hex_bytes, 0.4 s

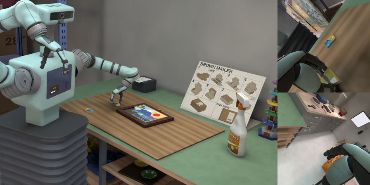R -268 338 1216, 0 100 0, 90 0 -44, 81, tips 13 -10 103, 18 89 104, 3 90 105. L -98 809 2184, -1 100 0, 86 1 51, 29, tips 13 -19 104, 17 -61 105, 3 -59 105. Base. Camera 874, 2 32 95, 100 -5 0

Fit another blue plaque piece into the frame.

80380680080080080000080080080080080080080080080068BA4F7F96987FF844D24800800800800800800800800800800800800
